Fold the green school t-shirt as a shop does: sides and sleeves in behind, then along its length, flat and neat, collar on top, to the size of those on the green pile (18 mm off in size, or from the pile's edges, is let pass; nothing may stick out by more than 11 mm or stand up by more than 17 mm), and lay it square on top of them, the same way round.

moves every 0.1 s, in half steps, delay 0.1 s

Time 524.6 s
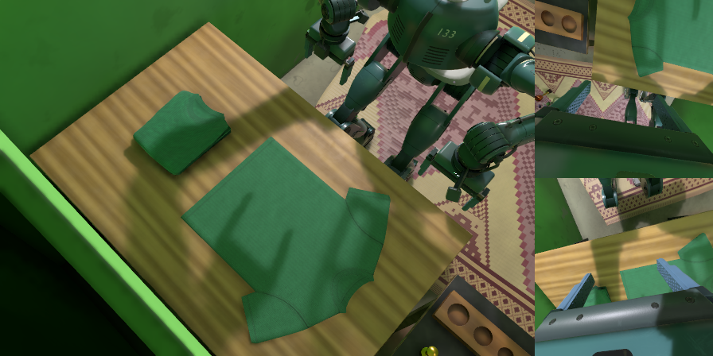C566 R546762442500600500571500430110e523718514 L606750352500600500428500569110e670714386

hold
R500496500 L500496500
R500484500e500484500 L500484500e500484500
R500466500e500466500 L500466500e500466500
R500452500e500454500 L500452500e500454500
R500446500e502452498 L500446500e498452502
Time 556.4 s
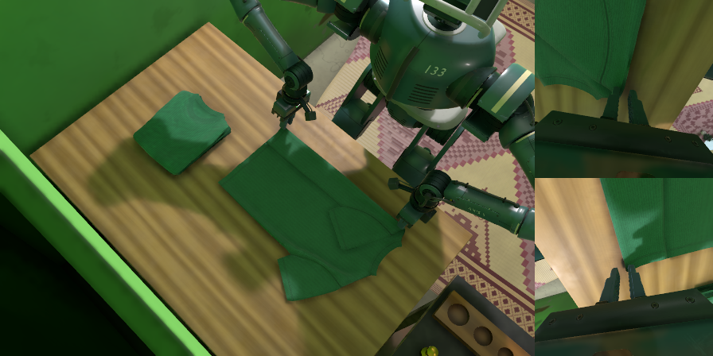C566 R524821436492599492430489429017e487739497 L604821358492599492569511571016e667740325

R504472501509500491504 L504474503507500491507
R498472498507500493500 L498470498507500493500
R493470495505500495504 L493468493505500495504
R491472493503500496500 L491472491505500497500
R491476491503500496500 L489476490503500496500e494480497
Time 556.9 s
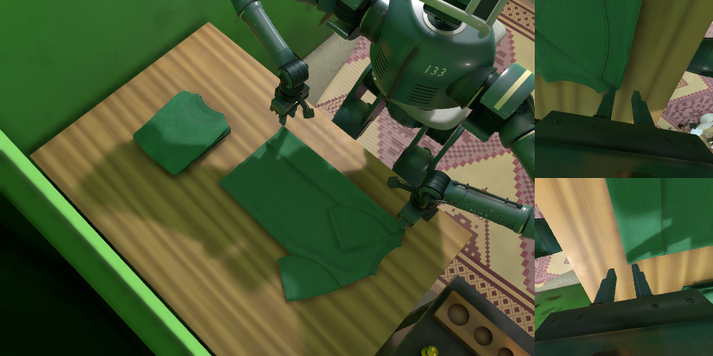C566 R524813436499600499430498428028e487735497 L604813358499600499570502572029e667736325

R493486493 L495488493
L498496498
L500500500
hold
R498500498500500500504 L496500497500500500503
R490500488 L481500489
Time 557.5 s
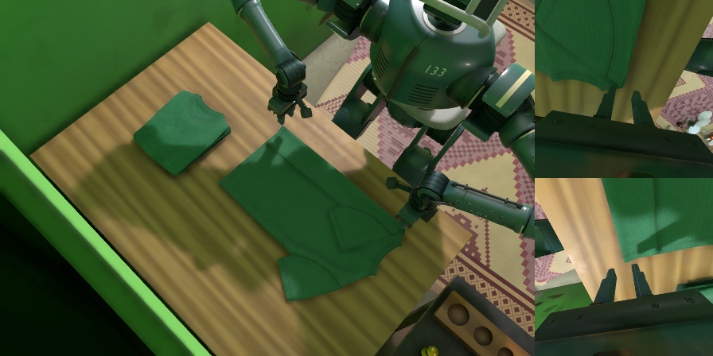C566 R523811435500600500430500428028e487733497 L603811356500600500570500572029e666734324

R479500479 L463500480
R472502469e495488479 L448500472
R467502465e496490471 L440500468
R464500460 L435500464
R462500460 L431502461
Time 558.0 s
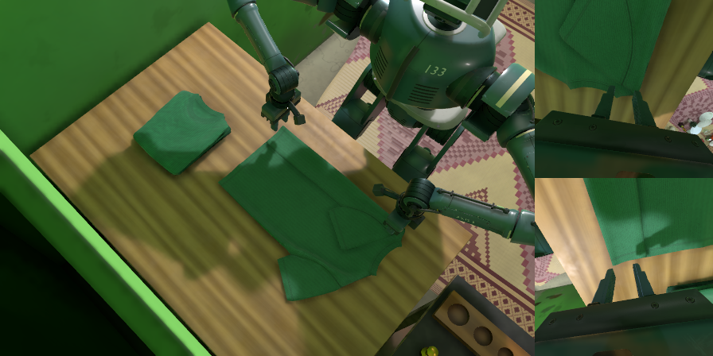C566 R517811429500600500430500428032e486732493 L593811351500600500570500572032e658733322

R458502457 L426502458
R458504455 L422502456e438496496
R455504453 L418502453e433496500
R455504453 L418502453500500502500e437498502
R455504453 L418502453
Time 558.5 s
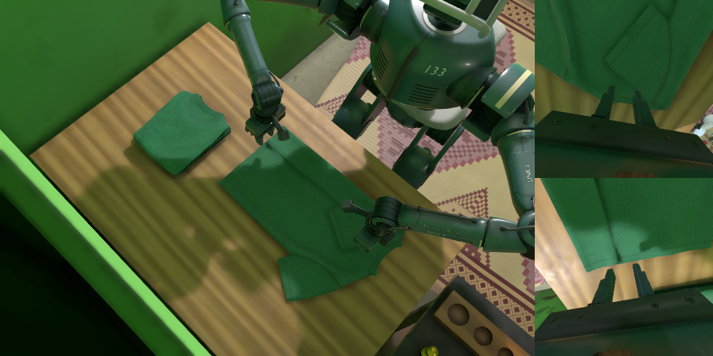C566 R506812417500600500430500428032e485732485 L573811339501600500570500572032e641733321

R455504453 L418502453
R455508453 L418504453
R457508453 L420506453
R458508455500500500500 L424504454
R460508457 L428506456e434514524
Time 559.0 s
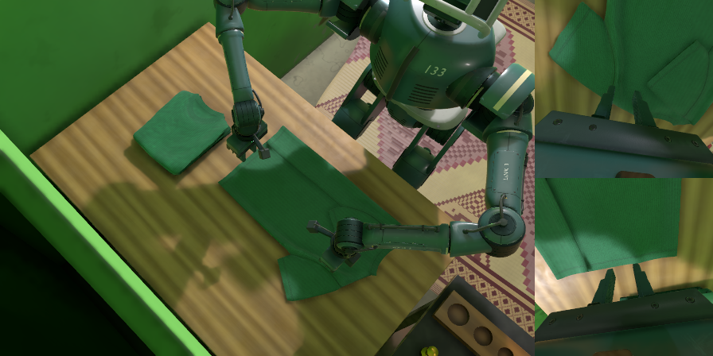C566 R494813405500600500430500428032e485733475 L551812327500600500570500572032e623736324

R461514462 L431512459e433516528
R465520464e506508462 L437522460e430522534
R469526467 L441528463500500500500
R470526469 L445530465
R475526476 L454534471
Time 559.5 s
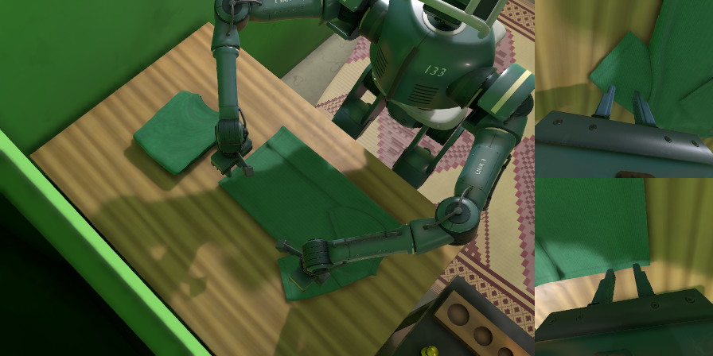C566 R484817394500600500430500428032e486736465 L534816316500600500570499571032e604742333

R479520479 L463528476
R488512488 L480516485
L493506493
hold
hold
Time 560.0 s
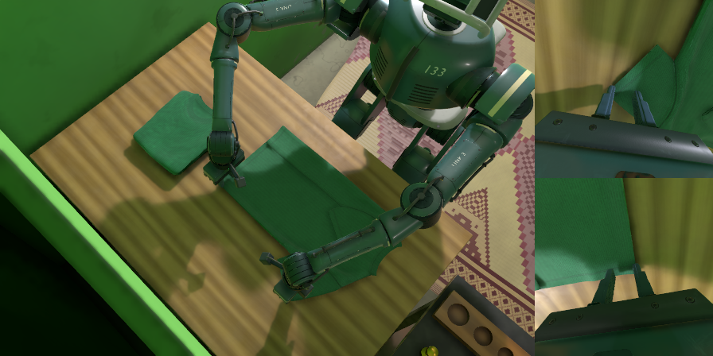C566 R480822390500600500430500428032e487739460 L526822311501600500570499571032e591749343

R500502500 L500504500
R500506502 L500508500
R500510502 L502510500
R500512502 L502512498
R502512502 L502512498
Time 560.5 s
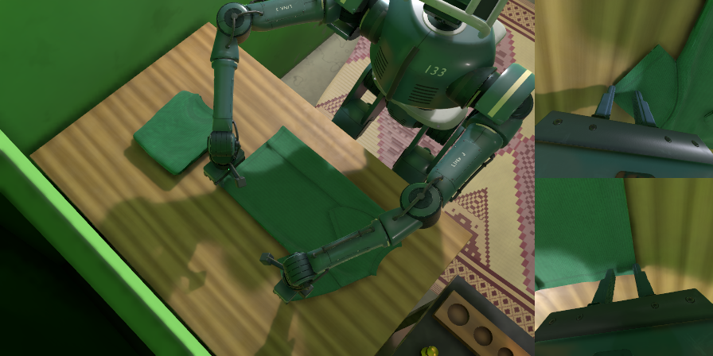C566 R480823390500600500430500428032e487740460 L526823311500600500570500571032e591750343

R502514502 L500512500
R502512502 L500510500
R502510502 L502508500
R504506503 L502508500
R503506505500500500494 L504508503500500500495
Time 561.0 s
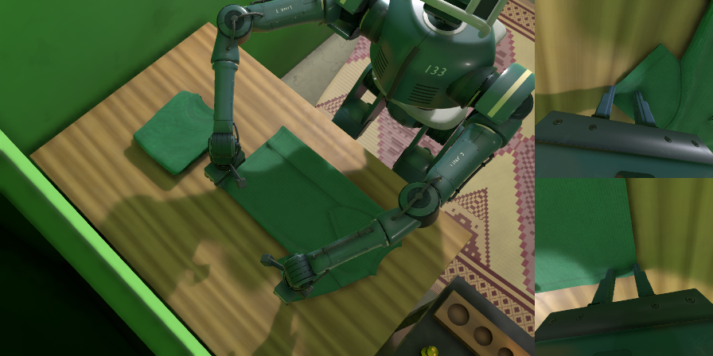C566 R480826391499600500430499428032e487741460 L527825311500600500570500571032e591751344

R503506505 L505508505
R503506505502500498492 L505508505500500500495
R503506505 L506508503
R503506505500500500496 L506508503502500498495
R503506505 L505508505
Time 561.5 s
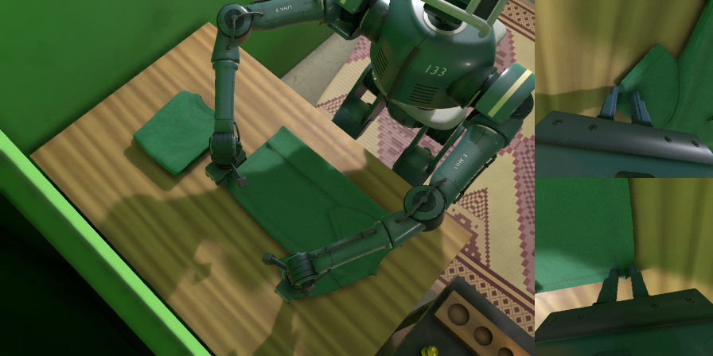C566 R481826391500600500430500428022e487741460 L527825312499600499570501572022e593750342

R503506505500500500495 L505508505500500498496
R505506507 L505508505
R505506507502500500497 L507508505500500500496
hold
R503506505500500498497 L506508503502500498497
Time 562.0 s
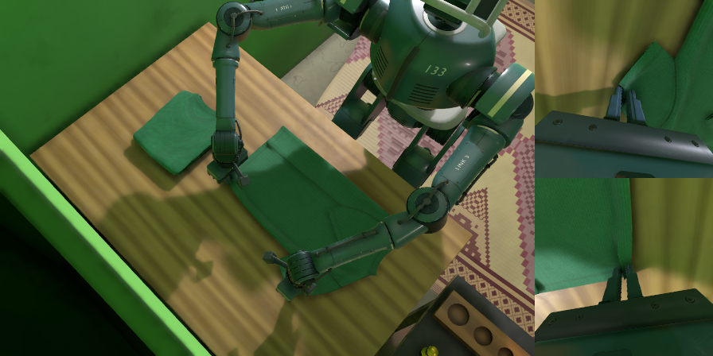C566 R482825392499600499430499429010e486740462 L528825313499600499570501571010e595750340

R505506505500500498500 L505508505
L505508505
R503506505
hold
hold
